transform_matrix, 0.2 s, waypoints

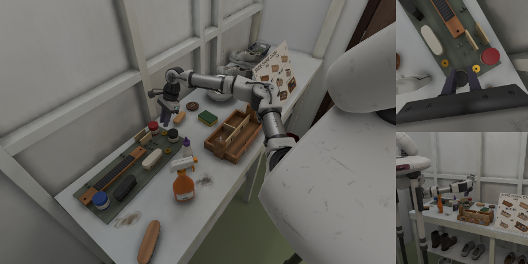R 843 -38 131, 4 38 -93, 99 -13 0, 24. Base. Camera 182 338 795, 53 -47 -70, -68 -73 -3
matrix: 0.117 0.992 0.044 0.843 0.918 -0.125 0.375 -0.038 0.378 -0.003 -0.926 0.131; gripper: 0.024
base: 0.000 0.000 0.000

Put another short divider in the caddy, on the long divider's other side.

matrix: -0.062 0.998 -0.023 0.874 0.937 0.066 0.344 0.005 0.344 0.000 -0.939 0.127
